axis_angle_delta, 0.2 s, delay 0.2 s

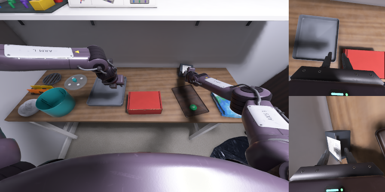R 803 -375 86, 84 -20 -50, -49 12 -86, 49. L 558 170 195, 42 0 -91, 0 -100 0, 33. Base. Head 0 54. Camera 131 0 676, 58 0 -82, 0 -100 0

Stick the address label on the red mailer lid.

right position: -0.1 -0.1 0.1; gripper: 0.9
left position: -0.1 0.0 0.1; rotation: 0.65 -0.73 0.20 0.1
base: 0.0 0.0 0.0
head: -0.1 0.0
